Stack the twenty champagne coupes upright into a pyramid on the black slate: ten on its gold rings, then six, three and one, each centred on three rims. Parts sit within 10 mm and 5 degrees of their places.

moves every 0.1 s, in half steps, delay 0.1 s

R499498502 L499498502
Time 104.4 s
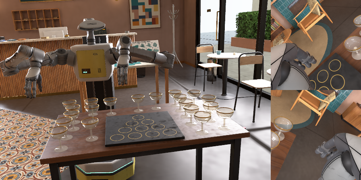C516 R351595577500600500495500400104t509490633i525612635m507613635r489613631e280566648 L475585587500600501505499600104t509510633i525388635m507387635r489387631e548570652

R499494502 L499494502
R499482502e502486499 L499482502e499486498
R499466502e502468499 L499464502e499468498
R501450504e502454499 L501450504e499456498
R501442504e503452497 L501444504e497452495
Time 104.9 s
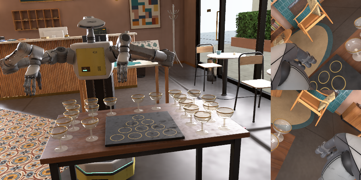C516 R351590577500600500495500400104t509490633i525612635m507613635r489613631e280563648 L475580587500600501505499600104t509510633i525388635m507387635r489387631e548567652

R499444502e503454497 L499446502e497452495
R498452501e502456499 L499452502e497456495
R499460502e502460499 L499458502e497462497
R499456502e502460499 L499454502e497460497
R499454502e502458499 L499452502e499456498
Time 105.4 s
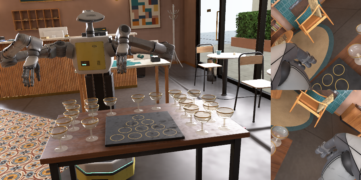C516 R351577577500600500495500400104t509490633i525612635m507613635r489613631e281550647 L475568587500600501505499600104t509510633i525388635m507387635r489387631e548555652

R499460502e501460498 L499460502e498460499
R501476502e500472500 L499476504e500474500
Re502488499
R499498502e502502499 Le499502498
hold
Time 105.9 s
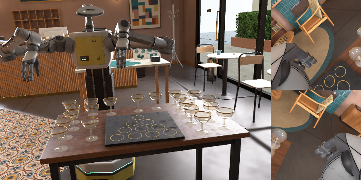C516 R351570577500600500495500400104t509490633i525612635m507613635r489613631e280542648 L475561588500600501504499600104t509510633i525388635m507387635r489387631e549546652

L499498502
hold
B500502501
B499510504
B498523508
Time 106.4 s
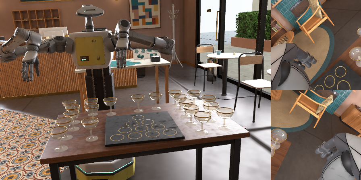C516 R352570577500600500495500400104t509490633i525612635m507613635r489613631e281542647 L475561588500600501504499600104t509510633i525388635m507387635r489387631e549546652

B496536513
B494547517
B493555521
B493561523
B492566524
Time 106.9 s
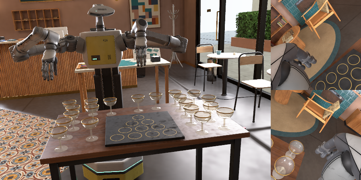C516 R384570576500600500501500400104t509490633i525612635m507613635r489613631e305542642 L506561593500600501498499600104t509510633i525388635m507387635r489387631e572546661

B492567524
B492564524
B493560523
B494553520
B495544517
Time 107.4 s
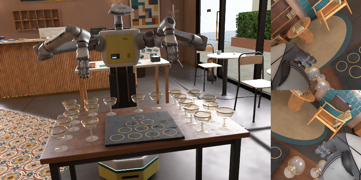C516 R430570577500600500509500400104t509490633i525612635m507613635r489613631e346542637 L551561605499600501490499600104t509510633i525388635m507387635r489387631e611546678

B496533513
B498521508
hold
hold
hold
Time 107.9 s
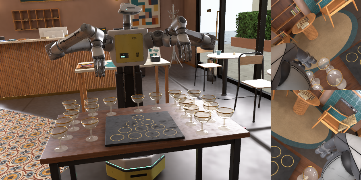C516 R447570578500600500513500401104t509490633i525612635m507613635r489613631e365542635 L567561610499600500487499599104t509510633i525388635m507387635r489387631e628546686

hold
hold
hold
hold
hold
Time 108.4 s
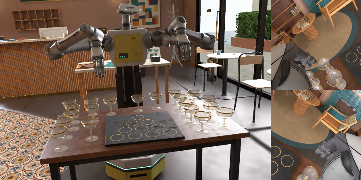C516 R447570578500600500513500401104t509490633i525612635m507613635r489613631e365542635 L567561610500600501487499599104t509510633i525388635m507387635r489387631e628546686

R502502507
R512506516500498500500
R526514526500494500500
R540522538500492500500
R553530550500488500500
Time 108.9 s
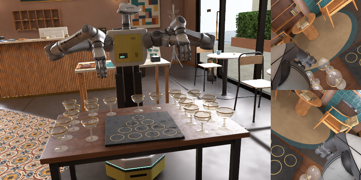C516 R450573582500600500515500401104t509490633i525612635m507613635r489613631e366543634 L566561610500600501487499599104t509510633i525388635m507387635r489387631e628546686

R565538559500484500500
R571542567500480500500
R572544569500478500500
R574544570501476498500e543544480
R574544570501474498500
